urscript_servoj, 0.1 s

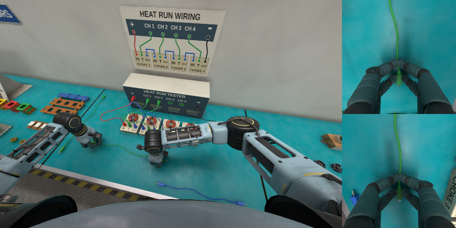R joints 60 6 -99 98 59 -84 109, 300 65 15, 0 0 -100, 97 -23 0, 0, tips 19 -3 129, 19 6 131, -19 11 131, -19 -10 131. L joints -4 62 -10 101 60 -83 1, 389 425 15, 0 0 -100, -97 23 0, 0, tips 18 3 130, 19 -6 132, -19 -10 131, -19 11 131. Torso joints 736. Base. Head 0 53. Camera 127 2 628, 60 0 -80, 0 -100 0
servoj([1.0533, 0.1061, -1.7237, 1.7164, 1.0267, -1.4591, 1.9110]) # right
rq_move(255) # right
set_thumb([0.019, -0.003, 0.129]) # right
set_index([0.019, 0.006, 0.131]) # right
set_middle([-0.019, 0.011, 0.131]) # right
set_ring([-0.019, -0.010, 0.131]) # right
servoj([-0.0614, 1.0764, -0.1753, 1.7580, 1.0388, -1.4438, 0.0185]) # left
rq_move(255) # left
set_thumb([0.018, 0.003, 0.130]) # left
set_index([0.019, -0.006, 0.132]) # left
set_middle([-0.019, -0.010, 0.131]) # left
set_ring([-0.019, 0.011, 0.131]) # left
set_torso([0.736])
set_base([0.000, 0.000, 0.0000])
set_head([-0.0008, 0.9203])

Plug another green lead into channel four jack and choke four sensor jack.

servoj([1.0541, 0.1066, -1.7229, 1.7187, 1.0274, -1.4609, 1.9120]) # right
set_thumb([0.018, 0.030, 0.100]) # right
set_index([0.019, -0.040, 0.079]) # right
set_middle([-0.019, -0.038, 0.080]) # right
set_ring([-0.019, 0.040, 0.078]) # right
servoj([-0.0622, 1.0763, -0.1778, 1.7587, 1.0358, -1.4449, 0.0206]) # left
set_thumb([0.019, -0.033, 0.099]) # left
set_index([0.019, 0.043, 0.076]) # left
set_middle([-0.019, 0.038, 0.079]) # left
set_ring([-0.019, -0.039, 0.079]) # left
set_base([0.000, 0.000, 0.0002])
set_head([-0.0024, 0.9195])
